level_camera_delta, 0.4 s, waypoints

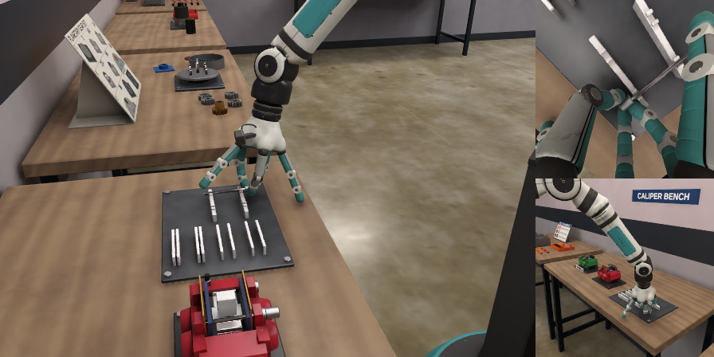R -43 475 897, -23 96 -18, -19 14 97, 8, tips 0 -13 146, 100 -33 140, 6 10 146, -7 9 146, -100 -33 140. Base. Camera 499, -1 45 89, 100 1 0

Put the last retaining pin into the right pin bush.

R501476497499500500492t500519487i495501502m492486490r510486489l504501502 B500500500
